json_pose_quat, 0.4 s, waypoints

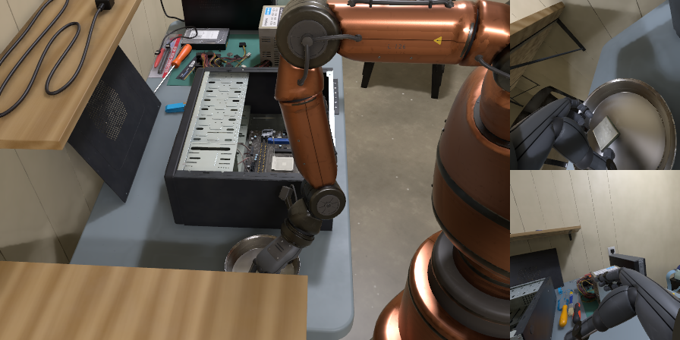R 586 -100 212, 6 90 -44, 98 1 17, 81, tips 13 -10 103, 18 89 104, 3 90 105, -11 90 102. L 235 525 28, 9 2 -100, -3 -100 -2, 38, tips 13 -4 94, 12 -72 94, 5 -37 62, -8 -34 55. Camera -250 904 907, 58 -44 -69, -64 -77 -5
{"right": {"position": [0.586, -0.100, 0.212], "rotation": [0.322, -0.562, -0.635, -0.421], "gripper": 0.081, "thumb": [0.013, -0.010, 0.103], "index": [0.018, 0.089, 0.104], "middle": [0.003, 0.090, 0.105], "ring": [-0.011, 0.090, 0.102]}, "left": {"position": [0.235, 0.525, 0.028], "rotation": [0.009, -0.999, 0.018, -0.047], "gripper": 0.038, "thumb": [0.013, -0.004, 0.094], "index": [0.012, -0.072, 0.094], "middle": [0.005, -0.037, 0.062], "ring": [-0.008, -0.034, 0.055]}}

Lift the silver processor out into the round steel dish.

{"left": {"position": [0.232, 0.520, 0.091], "rotation": [0.082, -0.992, -0.011, -0.091], "gripper": 0.035, "thumb": [0.013, -0.007, 0.093], "index": [0.013, -0.072, 0.095]}}
